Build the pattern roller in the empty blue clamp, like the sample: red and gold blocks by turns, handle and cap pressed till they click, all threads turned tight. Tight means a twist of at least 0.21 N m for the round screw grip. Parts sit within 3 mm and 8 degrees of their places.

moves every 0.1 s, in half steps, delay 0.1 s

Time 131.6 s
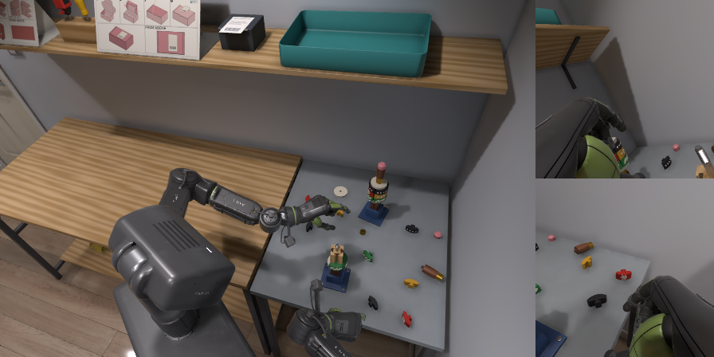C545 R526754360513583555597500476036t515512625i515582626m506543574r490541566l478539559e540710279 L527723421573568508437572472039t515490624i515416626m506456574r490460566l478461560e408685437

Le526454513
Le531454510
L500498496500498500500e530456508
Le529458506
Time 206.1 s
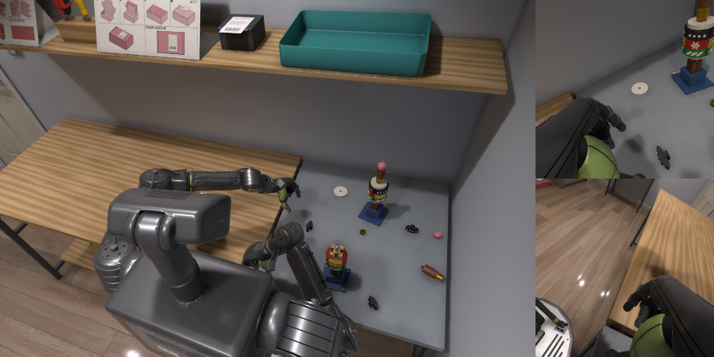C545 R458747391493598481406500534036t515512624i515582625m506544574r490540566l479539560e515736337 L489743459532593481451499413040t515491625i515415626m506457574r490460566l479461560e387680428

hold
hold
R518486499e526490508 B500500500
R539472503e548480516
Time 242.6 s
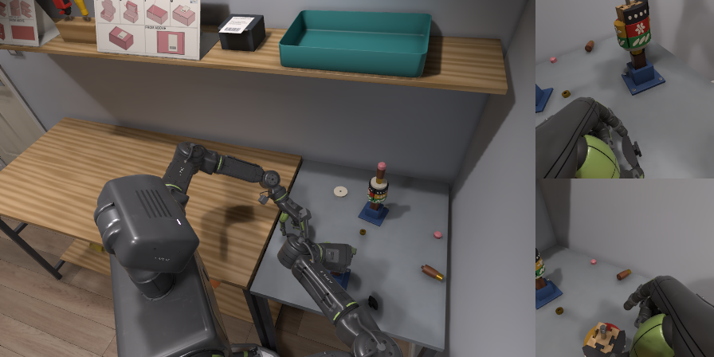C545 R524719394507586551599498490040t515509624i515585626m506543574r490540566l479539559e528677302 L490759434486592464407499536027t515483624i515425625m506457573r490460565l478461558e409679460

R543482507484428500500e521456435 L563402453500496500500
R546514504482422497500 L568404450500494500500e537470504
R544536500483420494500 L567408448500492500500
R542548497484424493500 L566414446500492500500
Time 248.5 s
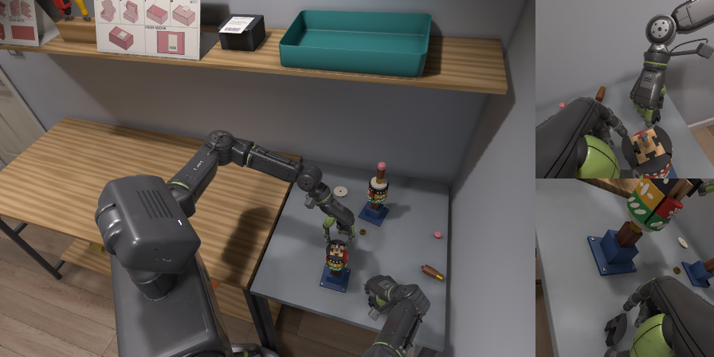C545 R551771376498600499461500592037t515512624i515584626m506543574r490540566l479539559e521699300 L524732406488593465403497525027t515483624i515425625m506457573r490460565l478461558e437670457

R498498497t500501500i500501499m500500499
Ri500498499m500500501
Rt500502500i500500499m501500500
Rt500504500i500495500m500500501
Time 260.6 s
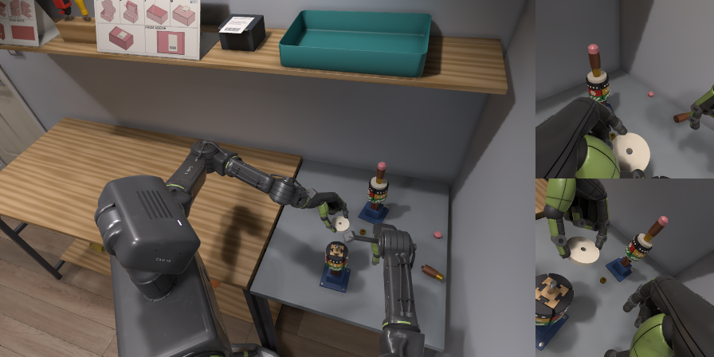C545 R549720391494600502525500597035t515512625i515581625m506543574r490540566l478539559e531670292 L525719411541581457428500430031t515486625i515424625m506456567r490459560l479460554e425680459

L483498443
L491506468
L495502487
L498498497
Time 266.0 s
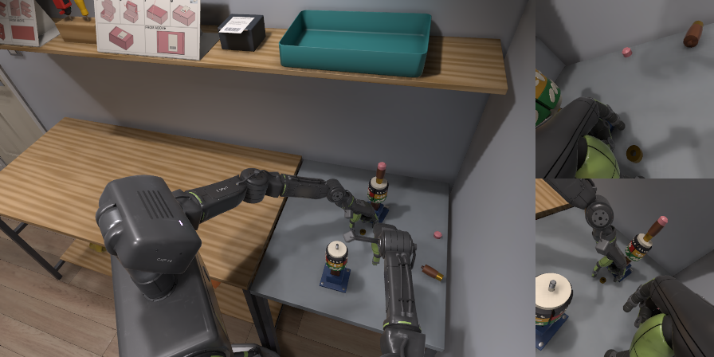C545 R549720391494600502525500597035t515512625i515581625m506543574r490540566l478539559e531670292 L554772444502598483401499483044t515494625i515413625m506457574r490460566l479461559e460693437

L495496496
L494494497
hold
hold
hold
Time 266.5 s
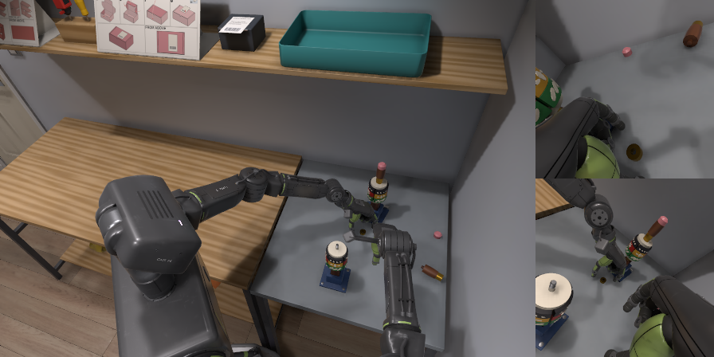C545 R549720391494600502525500597035t515512625i515581625m506543574r490540566l478539559e531670292 L553772444502598483402499483044t515494625i515413625m506457574r490460566l479461559e460693437

L499504494t500491500i501511500
L499512494t500490500i501513500
L497514495t500491500i500512500
L496508498t500491500i500505500
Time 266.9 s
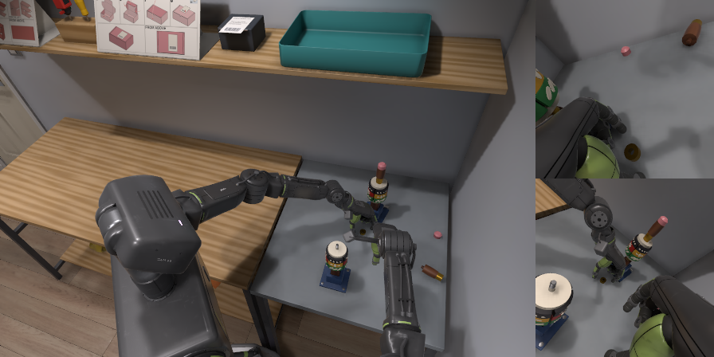C545 R549720391494600502525500597035t515512625i515581625m506543574r490540566l478539559e531670292 L553774444502598482401499483030t515486625i515424625m506457574r490460566l479461559e461695435

Lt500491500i500505500
Lt500502500i500502500
Lt500502500i500504500m500500499r500500499l500500499
Lt500501500i500503500
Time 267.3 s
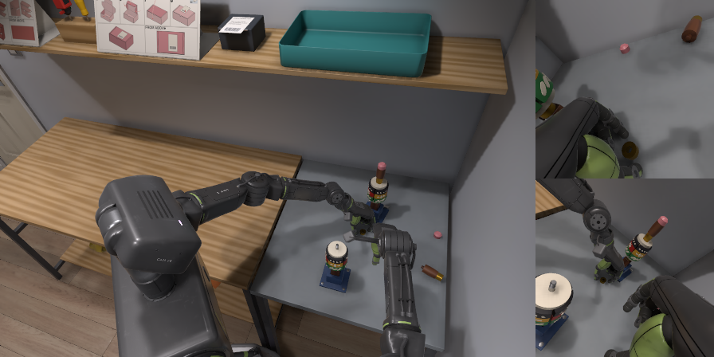C545 R549720391494600502525500597035t515512625i515581625m506543574r490540566l478539559e531670292 L553775444502598482402499483023t515481625i515429625m506457574r490460566l479461559e461695435

Lt500497499i500506499m500500499
Lt501492498i501509498m500500497r500499498l500500498
Lt501491498i501509498m500500497r500500497l501500497
Lt500493499m500500497r500500497
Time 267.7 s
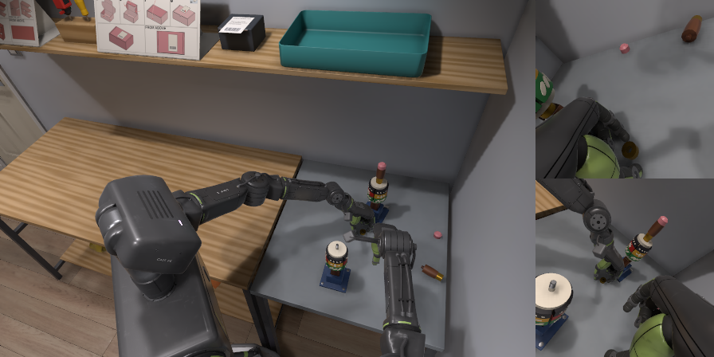C545 R549720391494600502525500597035t515512625i515581625m506543574r490540566l478539559e531670292 L553775444502598483401499483015t516476624i516437624m506457571r490459564l479461557e461695435

Lt499499501i499499502m500500504r500500503l500500503
Lt499503501i499496501m500500504
Lt500498500i500501500m500500502r500500501l500500501
Lt501492499i501508498m500500497r500500497l501500497
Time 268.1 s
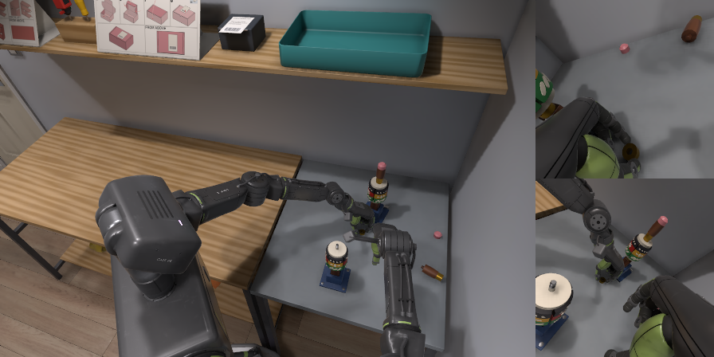C545 R549720391494600502525500597035t515512625i515581625m506543574r490540566l478539559e531670292 L553775444502598483401499483013t515475624i516436625m507457574r490460566l479461559e461695435

hold
Lt499501501i499497501m500500502r500500502l500500502
Lt500497500i500501500m500500502r500500502l500500502
Lt500493498i500505498m500499498r500499498l500499499
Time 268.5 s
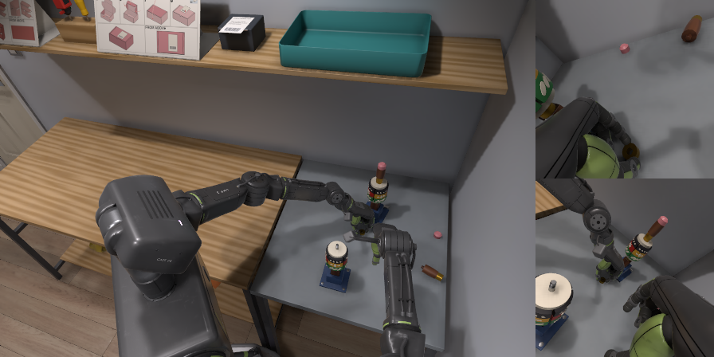C545 R549720391494600502525500597035t515512625i515581625m506543574r490540566l478539559e531670292 L553775444502598483401499483010t515472624i516438625m507457572r490460564l479461558e461695435

Li501506498m500500497r500500497
Lt500492498i501507498m500500497r500500497
Lm500500497r500500497l501499498
Lm500500497l501499498
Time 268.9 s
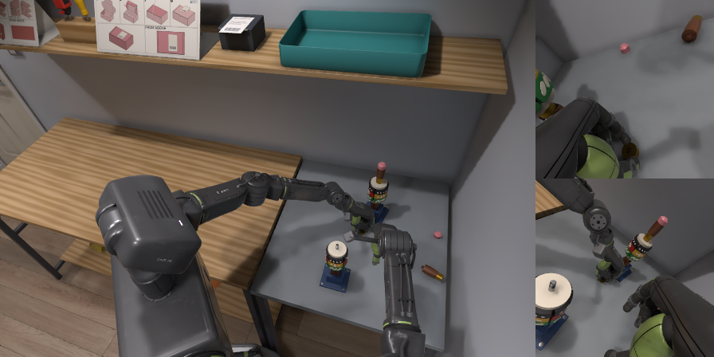C545 R549720391494600502525500597035t515512625i515581625m506543574r490540566l478539559e531670292 L553775444502598483402499483007t515470624i516439625m507457569r490460562l479460556e461695435

Lm500500497r500500497l500500498
Lt501493498i501507498m500500497r500499497l500500498
hold
Lm500500497l500499498
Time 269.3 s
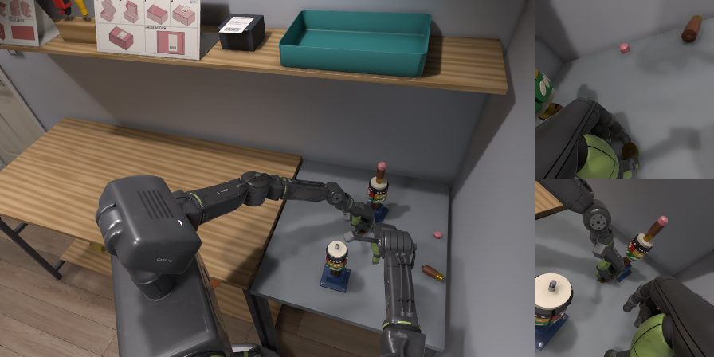C545 R549720391494600502525500597035t515512625i515581625m506543574r490540566l478539559e531670292 L553775444502598483401499483007t515470624i516439625m507456565r490459558l479459553e461695435

Lm500499498r499499498
hold
L495492496
L491480492
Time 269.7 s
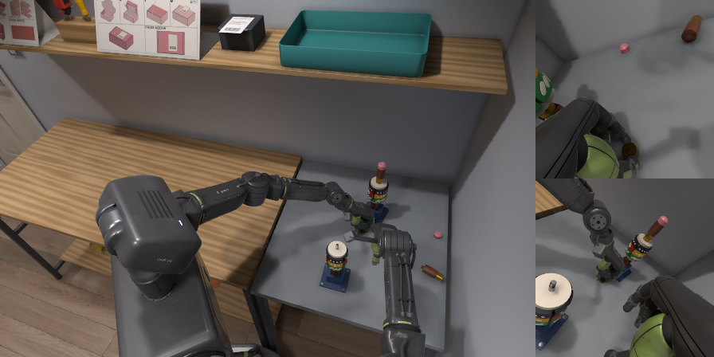C545 R549720391494600502525500597035t515512625i515581625m506543574r490540566l478539559e531670292 L553775444502598482401499483008t515470624i516439625m507455563r490458556l478458551e460695435

L482462485
L472436475
L465416463e461432557
L463404452e463426549
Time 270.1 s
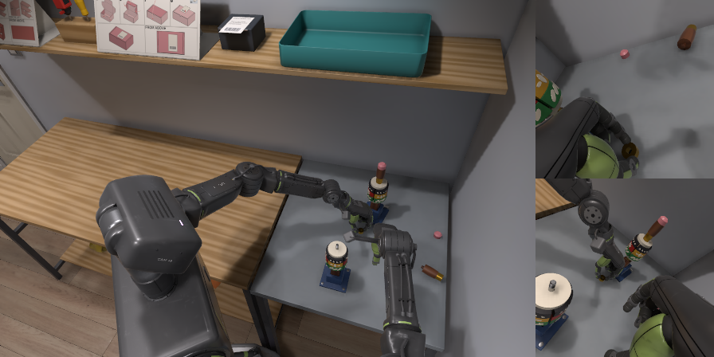C545 R549720391494600502525500597035t515512625i515581625m506543574r490540566l478539559e531670292 L549766440502599483402499483008t515470624i516439625m507455563r490458556l478458551e453685446

L463400443e465434539
L463400438e469448530
L462402437e472452523
L461402435t502493499r500499500
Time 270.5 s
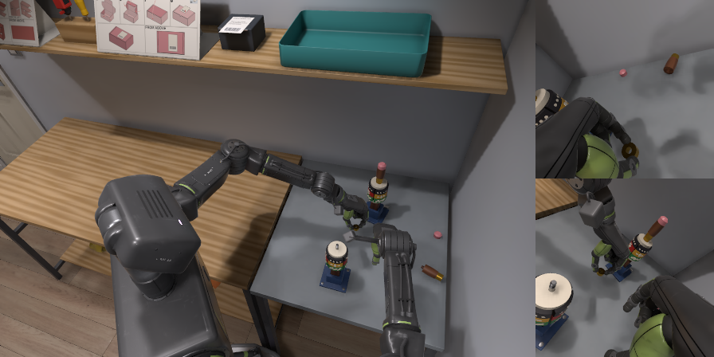C545 R549720391494600502525500597035t515512625i515581625m506543574r490540566l478539559e531670292 L542745429503599484402500482008t515470624i516439625m507455563r490458556l478458551e445672454

L457406433
L454412427
L452420424
L449434423e498472504
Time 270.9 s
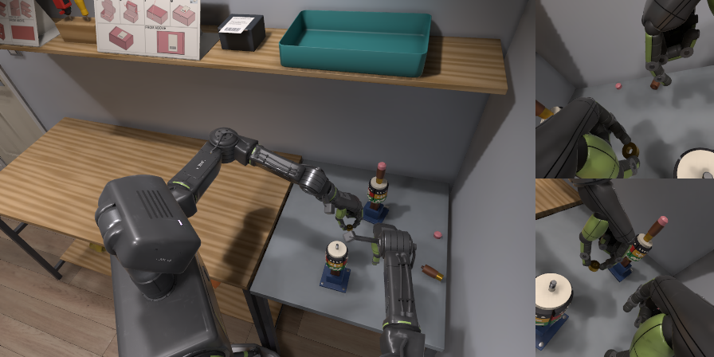C545 R549720391494600502525500597035t515512625i515581625m506543574r490540566l478539559e531670292 L532726415503599484402500482008t516470624i516439625m507455563r490457556l478458551e440665456

L450452425e503478501
L460476442e507490496
L473496460e506500499
L485504478e507502496
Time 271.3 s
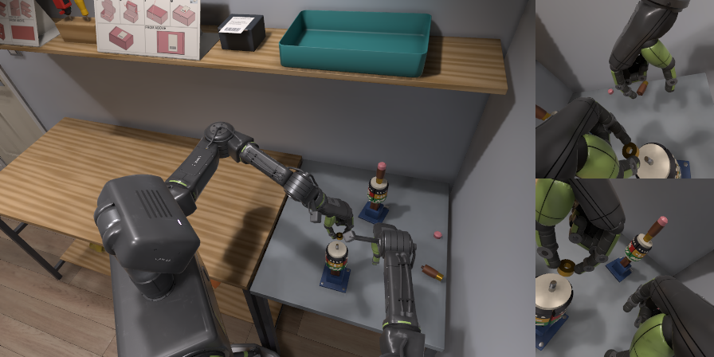C545 R549720391494600502525500597035t515512625i515581625m506543574r490540566l478539559e531670292 L523718402503599484402500482008t516470624i516439625m507455563r490457556l478458551e440662456

L495498491498500501500
L499498498
hold
hold
